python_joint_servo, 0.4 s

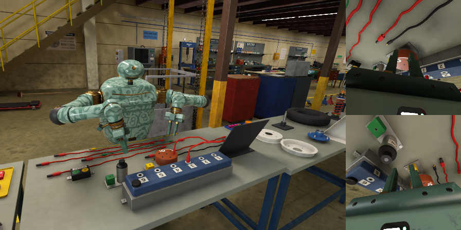R joints 101 42 -75 95 128 -107 16, 571 -172 152, 10 25 -96, -95 31 -2, 28. L joints 100 51 -75 128 114 -96 55, 471 138 145, 25 -30 -92, 77 63 1, 25. Torso joints 212. Base. Camera 1445 -431 627, -82 48 -31, 49 87 6
right.servo_j([1.771, 0.736, -1.305, 1.664, 2.228, -1.870, 0.272])
right.gripper.move(0.028)
left.servo_j([1.740, 0.896, -1.307, 2.229, 1.988, -1.681, 0.956])
left.gripper.move(0.025)
torso.move(0.212)
base.move(0.000, 0.000, 0.000)

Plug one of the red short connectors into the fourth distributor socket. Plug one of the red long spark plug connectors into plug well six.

right.servo_j([1.845, 0.828, -1.429, 1.736, 2.341, -2.113, 0.247])
left.servo_j([1.815, 0.826, -1.405, 2.212, 2.148, -1.826, 0.989])
